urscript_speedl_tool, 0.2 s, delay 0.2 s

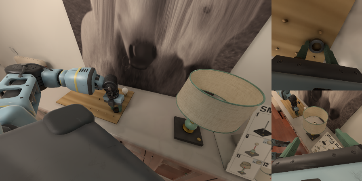R 414 38 21, -40 56 73, 71 -31 63, 110. L -126 482 376, 1 100 1, 96 -1 -27, 45. Base. Head 35 41. Camera 505, 0 65 76, 100 0 0

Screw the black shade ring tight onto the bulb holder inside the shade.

speedl(in_tool([0.000, 0.000, 0.000, 0.00, 0.00, 0.00]), a=5) # right
rq_move(0) # right
speedl(in_tool([-0.003, 0.053, -0.192, -0.06, 0.04, 0.07]), a=5) # left
rq_move(174) # left
set_base([0.000, 0.000, 0.00])
set_head([0.00, 0.00])
